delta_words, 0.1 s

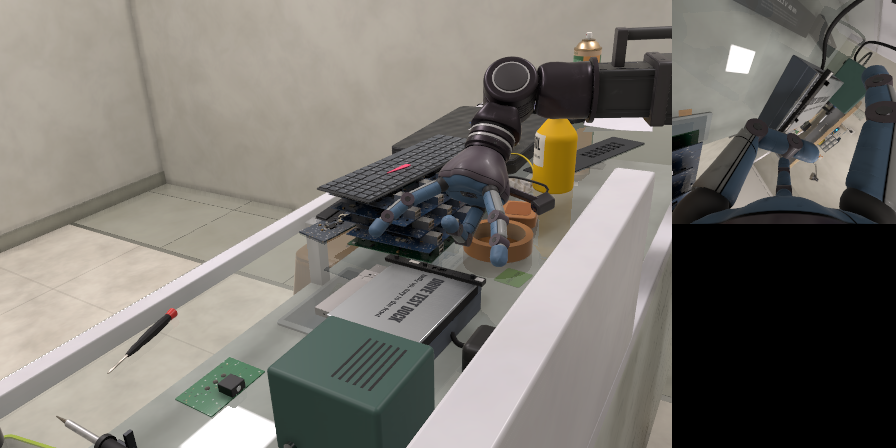R 109 351 670, -44 68 -58, -41 -73 -54, 126, tips 0 28 103, 81 46 141, -80 46 141. Camera 400, -3 40 92, 100 7 0

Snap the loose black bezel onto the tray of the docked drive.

R down 26 tipaway 0 open 1t500500500i499500500m501500501
